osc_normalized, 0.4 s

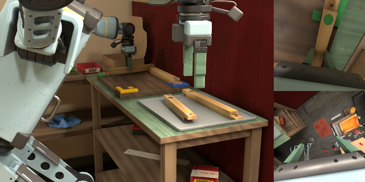R 435 -419 258, 0 0 -100, 0 -100 0, 110. L 330 749 58, 3 1 -100, -27 96 0, 32. Base. Camera 271 -1186 428, 5 97 -25, 100 -6 -2

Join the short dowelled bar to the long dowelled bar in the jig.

[0.000, 0.000, 0.000, 0.000, 0.000, 0.000, -1.00, -0.005, 0.000, -0.057, -0.013, 0.035, 0.018, 0.65, 0.000, 0.000, 0.000]
